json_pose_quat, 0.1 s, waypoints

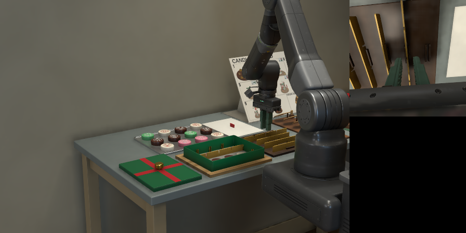R 561 -164 59, 0 0 -100, 99 13 0, 20. Base. Camera -1036 982 685, 87 -41 -29, -43 -90 -1
{"arm": {"position": [0.561, -0.164, 0.059], "rotation": [0.000, -0.661, -0.750, 0.001], "gripper": 0.020}, "base": [0.000, 0.000, 0.000]}

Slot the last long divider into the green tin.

{"arm": {"position": [0.560, -0.164, 0.044], "rotation": [-0.001, -0.661, -0.750, 0.000]}, "base": [-0.001, 0.000, 0.000]}
